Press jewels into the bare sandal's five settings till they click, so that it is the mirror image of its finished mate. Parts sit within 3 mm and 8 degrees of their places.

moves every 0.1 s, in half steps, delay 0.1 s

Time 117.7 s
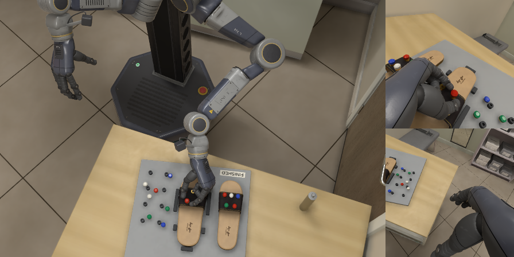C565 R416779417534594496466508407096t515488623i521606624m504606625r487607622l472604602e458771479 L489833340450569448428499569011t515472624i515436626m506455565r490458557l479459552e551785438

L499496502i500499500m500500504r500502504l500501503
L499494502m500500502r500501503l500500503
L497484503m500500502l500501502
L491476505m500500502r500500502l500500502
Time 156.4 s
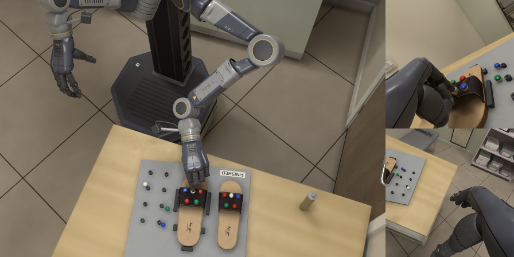C565 R415779418534594495466508406096t515488623i521606624m504606625r487607622l472604602e458771479 L492832351507582444489557582000t521456581i515441627m506456574r490460566l478462560e547764425

L504482482i503516495e496468494
L506478472i502513495
L509478465i502510496
L510486467i500499500
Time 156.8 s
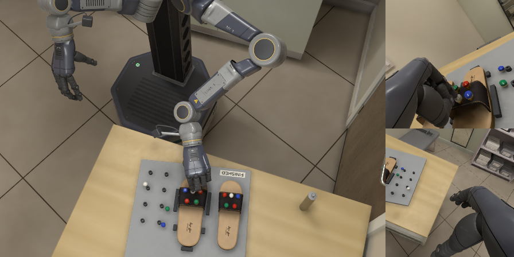C565 R416779416534594496466509407096t515488623i521606624m504606625r487607622l472604602e458771479 L493830346507585448488553584000t521456581i518458622m506456574r490460566l478462560e546759424

L508496473
L505500485i498495502
L502500496i499497501
Li499498501
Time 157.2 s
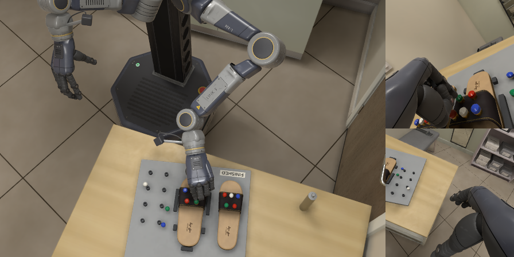C565 R416779417534594496466508406096t515488623i521606624m504606625r487607622l472604602e458771479 L495828340507585448488553584000t521457581i518456623m506456574r490460566l478462560e546758424

Li499498501
L498500504
L499508502i500498501
L499518502e495512496
L499524506e494516495
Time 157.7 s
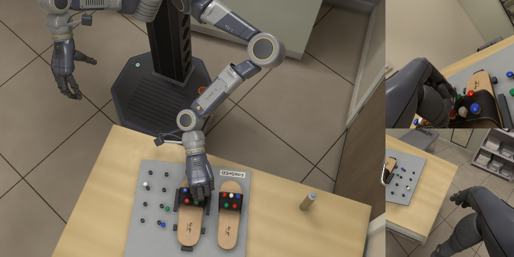C565 R416779417534594496466508406096t515488623i521606624m504606625r487607622l472604602e458771479 L495829340507585448488553584000t521456581i517454624m506456574r490460566l478462560e546759424

L500526511e496522498
L501534512e496522498
L505542509i500503499
L505550509i500504499
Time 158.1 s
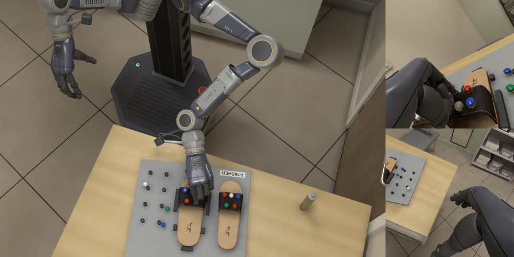C565 R415779417534594496466508406096t515488623i521606624m504606625r487607622l472604602e458770479 L495832341507584446489555583000t521456581i517446626m506456574r490460566l478462560e545761423

L506556507
L509556504i501510498
L512552499i502513497
L508536493i502516496
